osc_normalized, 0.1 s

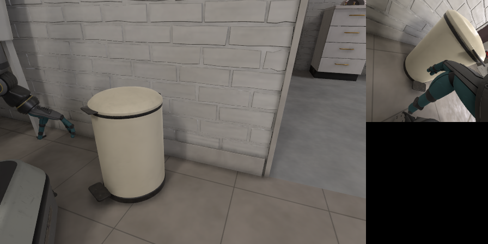R 270 266 248, -4 0 -100, 99 -11 -4, 81, tips 13 -10 103, 18 89 104, 3 90 105. Camera 405 -489 599, 37 83 -43, 91 -41 0

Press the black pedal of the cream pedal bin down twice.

[0.022, -0.053, -0.089, 0.006, 0.042, -0.107, -1.00, 0.000, 0.000, 0.000, 0.000, 0.000, 0.000, 0.000, 0.000, 0.000]
